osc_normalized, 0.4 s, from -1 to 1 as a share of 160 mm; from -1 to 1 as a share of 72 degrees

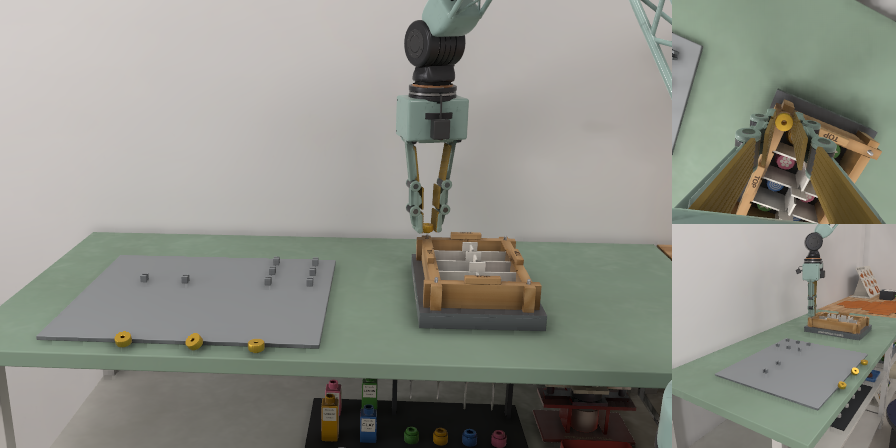R 688 -239 114, 0 0 -100, -61 -80 0, 25. Base. Camera -93 950 530, 62 -73 -29, -76 -65 0

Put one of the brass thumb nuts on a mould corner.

[-0.003, 0.001, -0.058, 0.000, 0.000, 0.000, 1.00, 0.000, 0.000, 0.000]
